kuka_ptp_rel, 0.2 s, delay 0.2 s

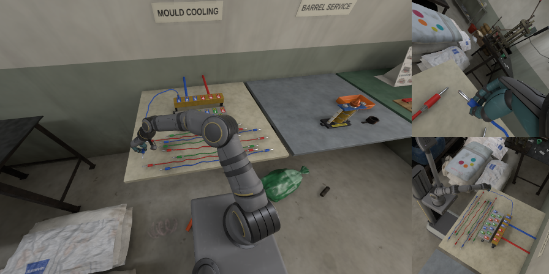R joints -11 52 43 78 -11 31 -52, 447 414 75, 13 0 -99, 0 100 0, 8, tips 13 27 105, 20 48 106, 6 48 105. Torso joints 557. Base. Head -9 52. Camera 13 147 673, 62 -9 -78, -15 -99 0

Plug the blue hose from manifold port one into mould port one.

PTP_REL {A1 7.62, A2 -5.97, A3 4.42, A4 9.31, A5 -1.07, A6 -4.67, A7 -6.14}
GRIP(0.0)
